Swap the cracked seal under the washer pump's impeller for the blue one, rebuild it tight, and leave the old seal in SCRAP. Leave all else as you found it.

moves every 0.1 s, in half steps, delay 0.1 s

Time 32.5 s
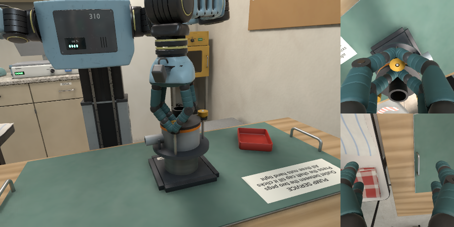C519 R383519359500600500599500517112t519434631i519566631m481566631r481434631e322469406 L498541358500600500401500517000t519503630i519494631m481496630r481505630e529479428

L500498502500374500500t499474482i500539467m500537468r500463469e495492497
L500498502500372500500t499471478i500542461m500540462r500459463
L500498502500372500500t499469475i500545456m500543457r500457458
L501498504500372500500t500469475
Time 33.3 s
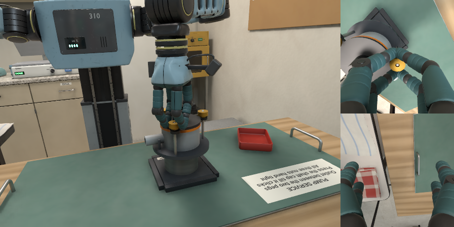C519 R382519359500600500599500517112t519434631i519566631m481566631r481434631e322469406 L498541358500600500479500402000t519502630i519494631m481496630r481505630e529478428

L500498502500372500500
L500498502500372500500
L501498504500372500500
L501498504500372500500
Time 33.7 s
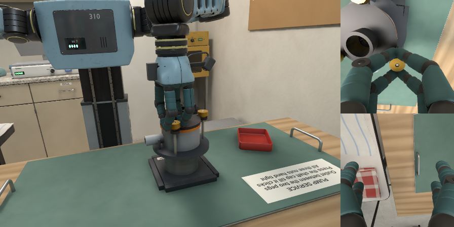C519 R382519359500600500599500517112t519434631i519566631m481566631r481434631e322469406 L498541357500600500554500416000t519502630i519494631m481496630r481505630e529477428

L500498502500372500500e496492499
L500498502500372500500
L500498502500372500500
L501498504500370500500
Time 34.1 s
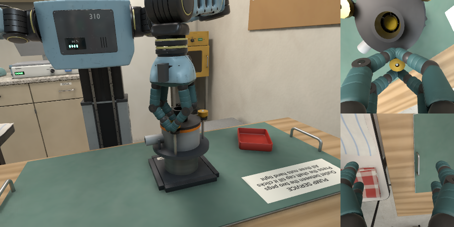C519 R383519359500600500599500517112t519434631i519566631m481566631r481434631e322469406 L498540357500600500595500468000t519502630i519494631m481496630r481505630e528476428

L500498502500370500500
L500498502500372500500
L500498502500380500500e496492499
L501498504500414500500
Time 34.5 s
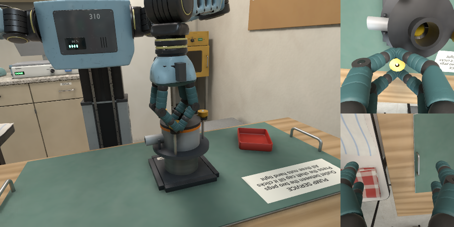C519 R383519359500600500599500517112t519434631i519566631m481566631r481434631e322469406 L498540357500600500590500544000t519502630i519494631m481496630r481505630e528476427

hold
hold
Lt499471478i500543460m500541461r500459462
Lt499475483i500538469m500536470r500464470
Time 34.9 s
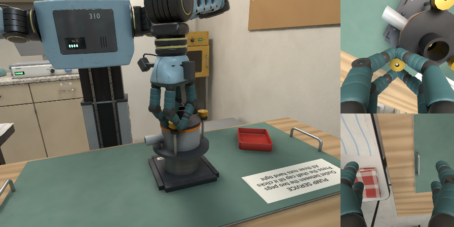C519 R382519359500600500599500517112t519434631i519566631m481566631r481434631e322469406 L498540358500600501567499574000t519502630i519494631m481496630r481505630e528474427

Lt500479487i500534476m500531477r500469477
Lt500483490i500529481m500527482r500473482
Lt500485492i500525485m500523486r500477486
L500494502t500487493i500522487m500521488r500480488
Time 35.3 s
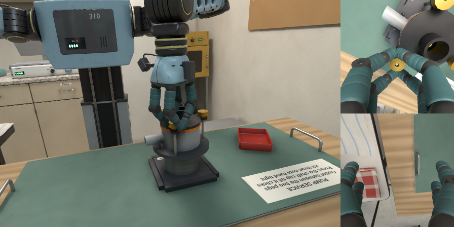C519 R382519359500600500599500517112t519434631i519566631m481566631r481434631e322469406 L498540358500600501567499574000t519503630i519493631m481496631r481506631e528474427

L500488502t500488494i500520489m500519490r500482490
L498480502t500489494i500519490m500517490r500483491
L498476502t499490495i500518491m500516491r500484492
L499472504i500517491m500515492r500485492
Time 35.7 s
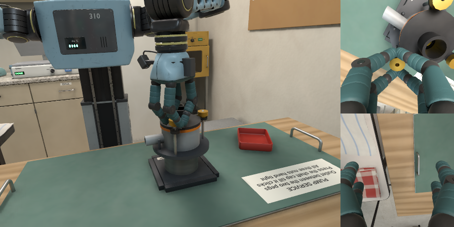C519 R383519359500600500599500517112t519434631i519566631m481566631r481434631e322469406 L498538358500600501567499574000t519504631i519493631m481495631r481506631e528473428

L501472504
L501480504t500491496i500516492r500486493
L500490502m500514493
hold
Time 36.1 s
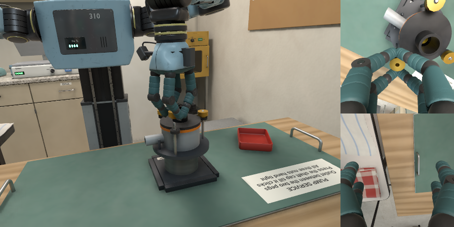C519 R383519359500600500599500517112t519434631i519566631m481566631r481434631e322469406 L498534358500600501567499574000t519504631i519493631m481495631r481506631e528472428

Li500515492
hold
L498496502i500515493m500513494r500487494
L492486503498510500500t500492496i500514493
L482476505498526500500m500512494r500488494
L462478506500560500500i500513494
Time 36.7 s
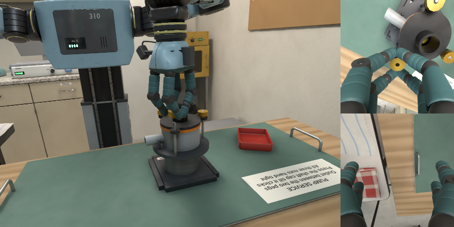C519 R383519359500600500599500517112t519434631i519566631m481566631r481434631e322469406 L497533358500600500570500572000t519504631i519493631m481495631r481506631e528472428

L440486507500590500500
L424494507500612500500i500514493
L416500508500624500500t500491496i500516493m500514493r500486493
L413508511500630500500t500490495i500517492m500515492r500485492
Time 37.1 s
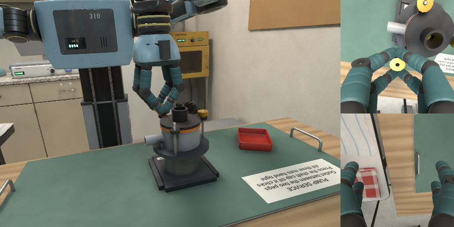C519 R383519359500600500599500517112t519434631i519566631m481566631r481434631e322469406 L487531358500600500597500526000t519504631i519493631m481495631r481506631e524472425

L413520511500632500500t499489495i500518491m500516491r500484492e461508469
L415540511500630500500
L414558509500630500500
L415572511500630500500t500490495i500517491m500515492r500485492
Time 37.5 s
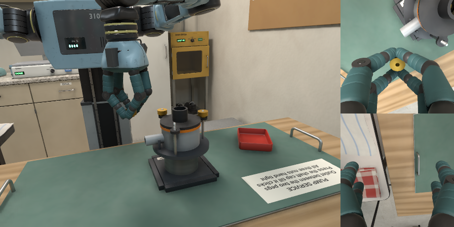C519 R382519359500600500599500517112t519434631i519566631m481566631r481434631e322469406 L472535360500600500586500449000t519504631i519493632m481495631r481506631e517474419

L415576511500632502500
L415578511500632502500
L415576511500632502500
L415576511498632500500
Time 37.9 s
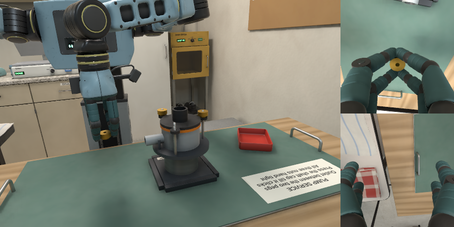C519 R382519359500600500599500517112t519434631i519566631m481566631r481434631e322469406 L456549361500600501524501403000t519504631i519493632m481495631r481506631e508482414

L415576511498630500500
L421574510498624500500
L428570509498612500500
L444564506498586502500
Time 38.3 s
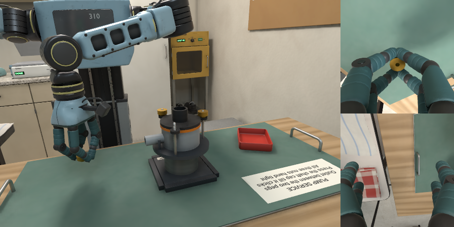C519 R382519359500600500599500517112t519434631i519566631m481566631r481434631e322469406 L443561362501600501457501410000t519504631i519493632m481495631r481506631e499488411

L462560506498560502500
L482550505498532502500
L494538503498514500500i500516491
L500520502t500496497i500510494m500508495r500491495
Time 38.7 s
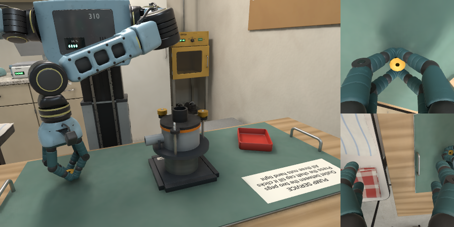C519 R382519359500600500599500517112t519434631i519566631m481566631r481434631e322469406 L435573363500600500422500437000t519504631i519493632m481495631r481506631e491495410

L502508502t500506499i500498498m500496498r500503498
Lt500513500i500490500m500488500r500511500
Lt500513501i500489501m500488501r500511501
Li500491501r500509501
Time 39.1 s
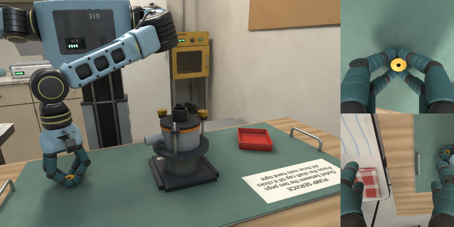C519 R382519359500600500599500517112t519434631i519566631m481566631r481434631e322469406 L435575363500600500422500437007t519512630i519489630m481489630r481512630e490495410

Lt500506501i500493501m500494501
Li500495500
Lt499502500i500496500m500496500
hold
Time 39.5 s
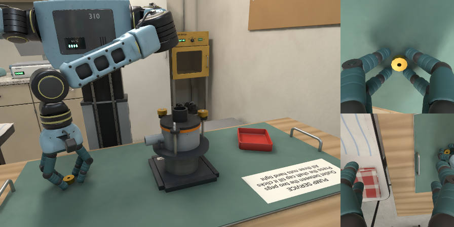C519 R382519359500600500599500517112t519434631i519566631m481566631r481434631e322469406 L435575363500600500422500437021t519519631i519481631m481483631r481518631e491495410

Li500501500
Lm500501500r500499500
Lt500495499i500507498m500508498r500493498
L500502502t500491497i500513495m500514495r500487495
Lt500489496i500515494m500516494r500485494
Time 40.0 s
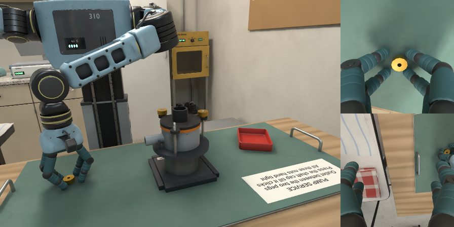C519 R382519359500600500599500517112t519434631i519566631m481566631r481434631e322469406 L435575363500600500422500437017t518517631i519484630m481485630r481515630e490496410

Lt501503501i500496502m500495502r500505502
L503498504
Lt500507503
Lr500506502
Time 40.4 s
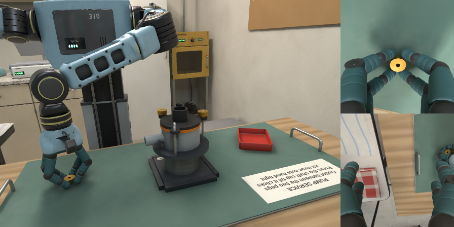C519 R382519359500600500599500517112t519434631i519566631m481566631r481434631e322469406 L435575363500600500422500437014t519516630i519485630m481486630r481514630e491495410

L502498502t500502501i500497501m500496501r500504501
L502480502500502500500
L509456505500510500500t500502500i500497500m500497500r500503500
L530430512500540500500t500501500i500499500m500499500r500501500
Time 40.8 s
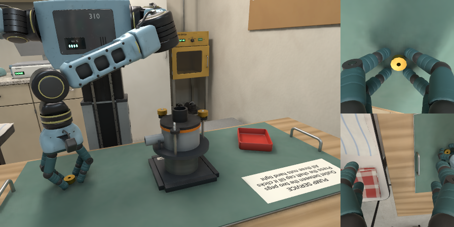C519 R382519359500600500599500517112t519434631i519566631m481566631r481434631e322469406 L435573363500600500422500438020t519518631i519482631m481482631r481518631e492494410

L558416522500578500500t500499500
L581408528500610500500i500501500m500501500r500499500
Re504498497 L594406532500628500500e596442530
L598406536502636500500
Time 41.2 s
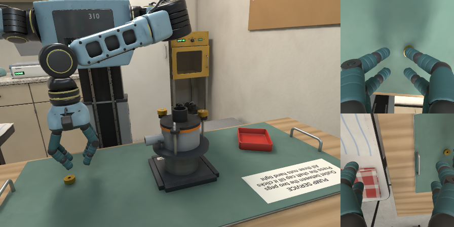C519 R382519359500600500599500517112t519434631i519566631m481566631r481434631e322469406 L443561365500600499404500471020t519518631i519481631m481481631r481519631e502487412

L598406536502638498500
L599406538502640498500
L598408536502640498500
L600416536502640498500
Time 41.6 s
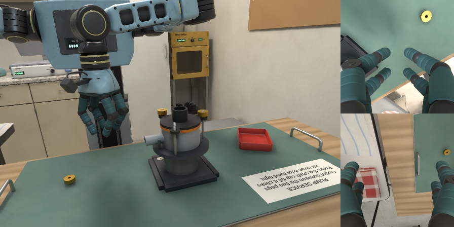C519 R382519359500600500599500517112t519434631i519566631m481566631r481434631e322469406 L461543372500600499419500559019t519518631i519482631m481482631r481518631e522477422

L600428536502638498500
L598452534502636498500
L592476533502630498500e554496561
L581492528502616498500e544504554
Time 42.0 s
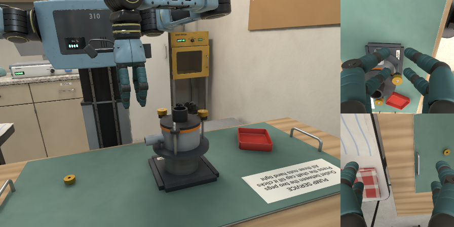C519 R383519359500600500599500517112t519434631i519566631m481566631r481434631e322469406 L478531378499600499489501599019t519518631i519482631m481482631r481518631e534475434

L569500526502596498500e533504544
L549510519502568498500
L528516512502540498500
L513514506502520500500
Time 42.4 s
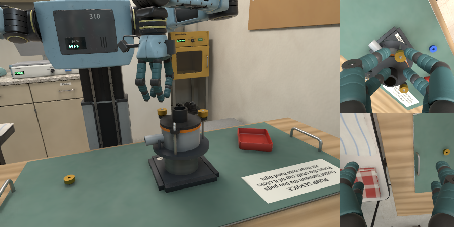C519 R383519359500600500599500517112t519434631i519566631m481566631r481434631e322469406 L490532381500600500542501591019t519518631i519482631m481482631r481518631e539476441

hold
hold
hold
L498516502500508498500t500496500i500504500m500504500r500496500
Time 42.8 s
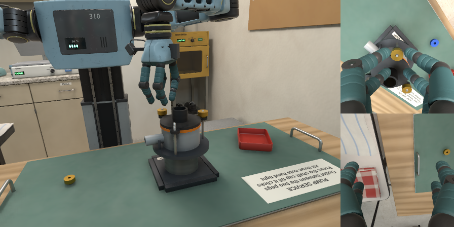C519 R383519359500600500599500517112t519434631i519566631m481566631r481434631e322469406 L491533382500600500547500588019t519518631i519482631m481482631r481518631e540477441

L498532502500514498500t500493498i500510497m500509497r500490497
L498538502500514500500t500497500i500503500m500503500r500497500
L500532502t500493497i500510496m500510496r500490496
L500522502498502500500t500497500i500502501m500502501r500498501
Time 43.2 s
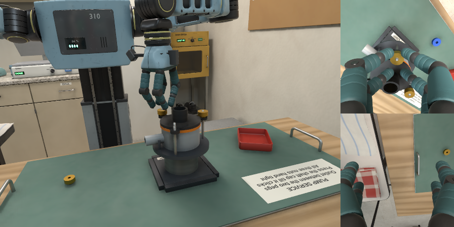C519 R383519359500600500599500517112t519434631i519566631m481566631r481434631e322469406 L491538382500600501553499585009t519513631i519488630m481487630r481512630e539479440

L501516504t500497500i500502501m500502501r500498501
Lt500499501i500500502m500500502r500500502
Lt500497501i500503501m500502501r500497501
Lt500497501i500504501m500504501r500496501
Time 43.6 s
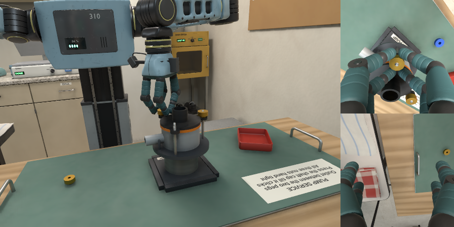C519 R383519359500600500599500517112t519434631i519566631m481566631r481434631e322469406 L491541382500600500553500585002t519509630i519491631m481490630r481510631e540480441

Lt500496500i500505500m500504500r500495500
Lt500497499i500504498m500504498r500496498
L500500502500492500500t500484491i500525485m500524486r500476485
L500500502500454500500t500481489i500528482m500527483r500472482
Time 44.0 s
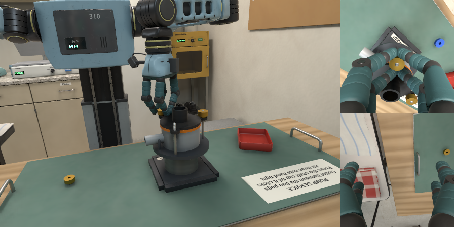C519 R383519359500600500599500517112t519434631i519566631m481566631r481434631e322469406 L491541382500600500553500585000t519505631i519494631m481494630r481505631e540480441

L498500502500410500500t500475484i500536472m500535473r500465473
L498498502500378500500t500476485m500534474
L500498502500366500500t500474482i500539468m500538469r500463469e497496496
L500498502500362500500t500473480i500540463m500539465r500462465
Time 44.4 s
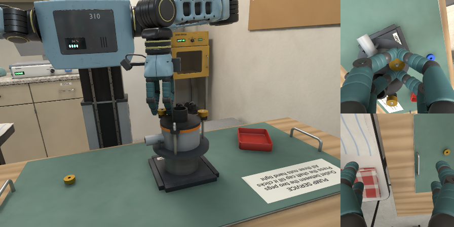C519 R383519359500600500599500517112t519434631i519566631m481566631r481434631e322469406 L491541382500600500493500600000t519503629i519496630m481496630r481503629e539480440

L500498502498362500500t500470477i500543457m500542459r500459459
L500498502498362500500
L500498502498362500500e498494498
L500498502500362500500
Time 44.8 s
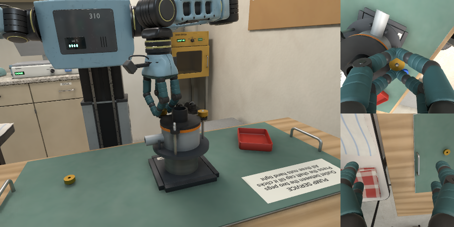C519 R382519359500600500599500517112t519434631i519566631m481566631r481434631e322469406 L491541382500600500421500562000t519503629i519495631m481496630r481502629e539479440

L500498502500362500500
L500498502500362500500
L500498502500362500500
L500498502500362500500m500543458
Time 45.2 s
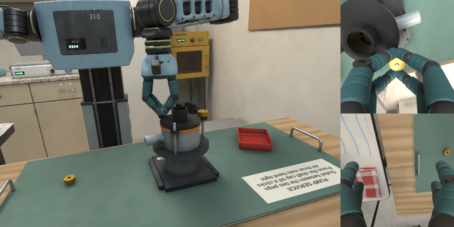C519 R383519359500600500599500517112t519434631i519566631m481566631r481434631e322469406 L491541382500600500400500493000t519503629i519495631m481495630r481501629e539479440

L500500502500362500500e500492500
L500500502498362500500
L501498504498362500500m500543457
L501498504500362500500
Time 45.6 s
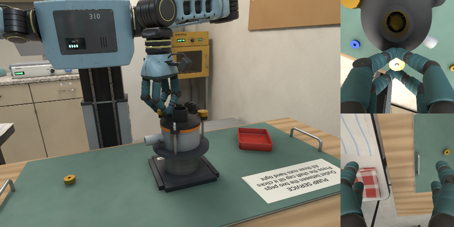C519 R382519359500600500599500517112t519434631i519566631m481566631r481434631e322469406 L491541382500600500446500416000t519503629i519495631m481494631r481501629e539478441

L500498502500362500500
L500500502500362500500
L498500502500362500500e497496496
L500500502500362500500
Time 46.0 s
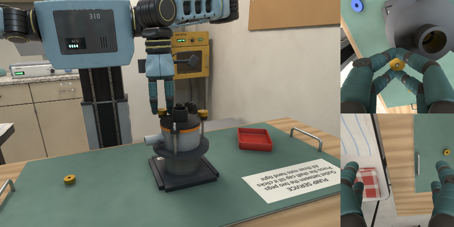C519 R383519359500600500599500517112t519434631i519566631m481566631r481434631e322469406 L491541382500600500527500404000t519503629i519495631m481494631r481500628e539478441

L500498502500364500500r500463462
L500498502500362500500t499473479m500545456r500464464
L500498502500362502500i500544455m500545455e498492498
L500498502500362502500
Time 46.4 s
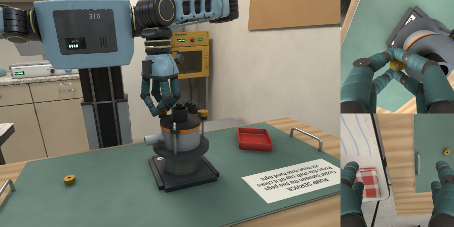C519 R383519359500600500599500517112t519434631i519566631m481566631r481434631e322469406 L491541382500600500589500455000t519501628i519494632m481493632r481499627e539478440

L500498502500362500500
L501498504500362500500
L501498504500370500500t499474480i500545455m500546455
L501498504498408500500t499482487i500537469m500538469r500473477
